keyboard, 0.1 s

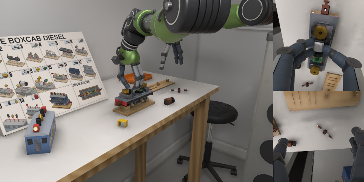R 156 219 1059, 0 100 0, 62 0 78, 126, tips 0 -75 145, 12 74 147, -12 74 147. L -14 267 850, 13 99 -5, -79 13 60, 13, tips 0 15 144, 12 -15 147, -12 -15 146. Base. Camera 351, 1 31 95, 100 -2 0

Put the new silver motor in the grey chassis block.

L> f2 x13
